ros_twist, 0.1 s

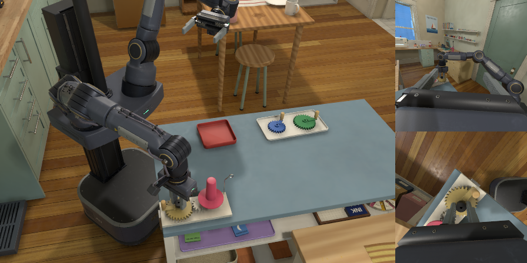R 650 -281 915, 0 0 -100, -100 -1 0, 24. L 425 122 1240, 15 -99 -7, -99 -16 3, 110. Base. Camera 1086 -740 1786, -46 58 -68, 79 61 -1

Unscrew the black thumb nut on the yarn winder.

right_twist: {linear: {x: 0.000, y: 0.000, z: 0.000}, angular: {x: -0.04, y: -0.03, z: 1.99}}
right_gripper: {position: 0.000}
left_twist: {linear: {x: 0.000, y: 0.000, z: 0.000}, angular: {x: 0.00, y: 0.00, z: 0.00}}
left_gripper: {position: 0.110}
cmd_vel: {linear: {x: 0.000, y: 0.000}, angular: {z: 0.00}}
